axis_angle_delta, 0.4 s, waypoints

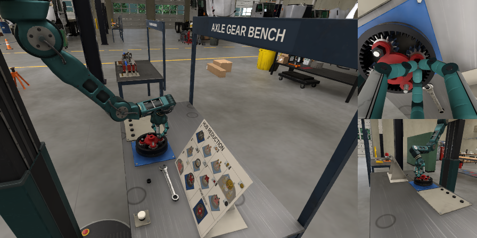R 458 231 95, 3 0 -100, 62 -78 1, 5, tips 0 -9 148, 10 6 150, -10 6 150. Base. Camera 298 -666 708, 26 84 -49, 96 -28 2

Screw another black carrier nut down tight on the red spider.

position: 0.0 0.0 -0.6; rotation: 0.00 0.03 -1.00 53.8; gripper: 3.2; thumb: 0.0 2.4 -1.7; index: -3.5 -2.1 -3.4; middle: 3.5 -2.0 -3.4
base: 0.0 0.0 0.0
